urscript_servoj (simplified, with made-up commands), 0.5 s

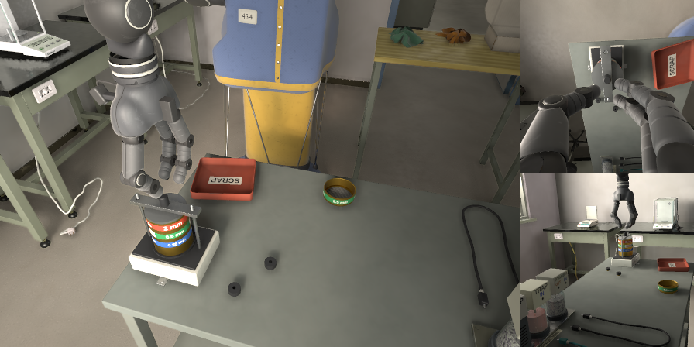R joints 125 6 -129 75 -66 42 -14, 896 2 207, 0 1 -100, -99 17 0, 22, tips 0 -23 177, 15 22 178, -15 22 178. Torso joints 459. Base. Camera 1289 266 580, -75 -19 -63, -23 97 -1
servoj([2.1897, 0.1092, -2.2498, 1.3120, -1.1453, 0.7392, -0.2514])
rq_move(218)
set_thumb([0.000, -0.023, 0.177])
set_index([0.015, 0.022, 0.178])
set_middle([-0.015, 0.022, 0.178])
set_torso([0.459])
set_base([0.000, 0.000, 0.0000])

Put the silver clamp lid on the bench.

servoj([2.1826, 0.1235, -2.2457, 1.3216, -1.1528, 0.7203, -0.3708])
set_index([0.015, 0.021, 0.177])
set_torso([0.458])
set_base([0.000, 0.000, -0.0002])
